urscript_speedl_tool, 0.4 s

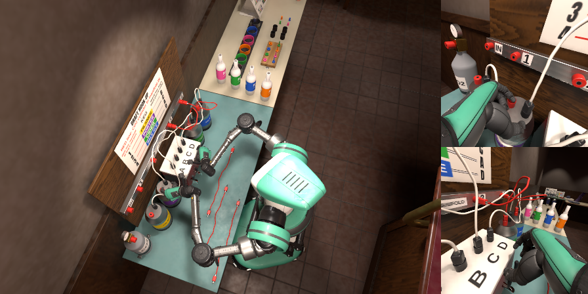R -206 1604 756, -47 83 29, 21 -22 95, 29, tips 15 16 125, 15 78 125, 7 43 74, -10 41 64, -21 39 58. L -365 1604 556, -37 70 61, 86 2 51, 29, tips 15 -16 124, 15 -77 125, 7 -44 74, -10 -42 65, -21 -39 59. Base. Camera 1857, -4 89 45, 100 4 0

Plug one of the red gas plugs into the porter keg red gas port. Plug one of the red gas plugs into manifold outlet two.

speedl(in_tool([-0.112, 0.052, 0.027, 0.00, -0.36, -0.59]), a=5) # right
rq_move(177) # right
set_thumb([0.000, 0.000, 0.000]) # right
set_index([0.000, 0.000, 0.000]) # right
set_middle([0.000, 0.000, 0.000]) # right
set_ring([0.000, 0.000, 0.003]) # right
set_little([0.000, 0.000, 0.000]) # right
speedl(in_tool([-0.070, 0.050, -0.114, -0.01, -0.52, 0.36]), a=5) # left
rq_move(175) # left
set_thumb([0.000, 0.000, 0.000]) # left
set_index([0.000, 0.000, 0.000]) # left
set_middle([0.000, 0.000, 0.000]) # left
set_ring([0.000, 0.004, 0.002]) # left
set_little([0.000, 0.000, 0.000]) # left
set_base([0.000, 0.000, 0.000])
